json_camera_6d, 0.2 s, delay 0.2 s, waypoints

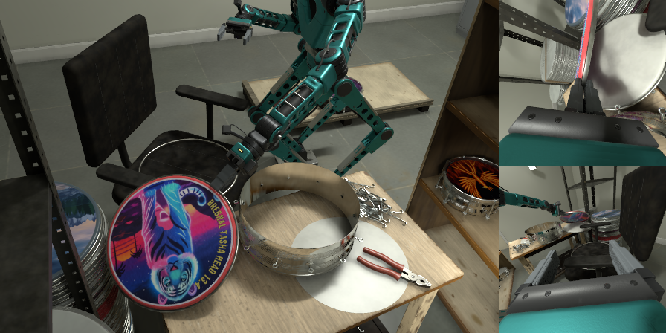R -69 -499 1855, -26 68 -68, -97 -20 16, 94. L -87 52 1274, -66 74 -11, 18 30 94, 8. Camera 1628, 3 -75 -66
{"right": {"position": [-0.069, -0.499, 1.855], "rotation": [0.028, -0.702, -0.712, -0.966, -0.201, 0.161], "gripper": 0.094}, "left": {"position": [-0.087, 0.052, 1.274], "rotation": [-0.727, -0.601, 0.332, 0.179, 0.301, 0.937], "gripper": 0.008}}

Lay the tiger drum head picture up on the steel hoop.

{"right": {"position": [-0.068, -0.500, 1.854], "rotation": [0.028, -0.702, -0.712, -0.966, -0.202, 0.161], "gripper": 0.094}, "left": {"position": [-0.091, 0.039, 1.256], "rotation": [-0.727, -0.602, 0.331, 0.176, 0.302, 0.937], "gripper": 0.000}}
